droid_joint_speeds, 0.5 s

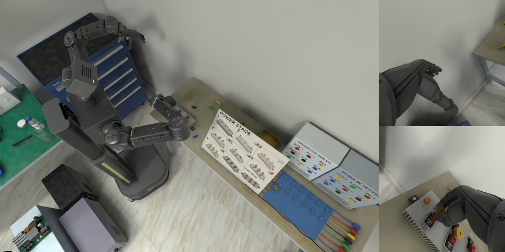R joints 100 33 -115 129 45 -62 87, 428 -28 68, -1 0 -100, 90 43 -1, 16, tips 13 27 103, 17 55 105, 3 57 105, -10 52 103, -23 54 92. L joints 147 78 -117 119 90 -81 40, 447 331 313, 0 0 -100, -100 0 0, 81, tips 13 10 103, 18 -89 104, 3 -90 105, -11 -90 102, -24 -88 86. Torso joints 675. Base. Camera 183 -784 1211, 21 42 -88, 83 -55 -7

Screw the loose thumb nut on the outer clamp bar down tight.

[0.36, -0.62, -0.28, -0.23, 0.65, -0.42, 1.38, 0.98, -0.002, -0.002, 0.002, 0.000, 0.000, 0.000, 0.001, -0.002, -0.001, 0.000, 0.000, 0.000, 0.000, 0.000, 0.000, 0.00, 0.00, 0.00, 0.01, 0.00, 0.00, 0.01, 0.00, 0.000, 0.000, 0.000, 0.000, 0.000, 0.000, 0.000, 0.000, 0.000, 0.000, 0.000, 0.000, 0.000, 0.000, 0.000, 0.000, 0.000, 0.000, 0.000]
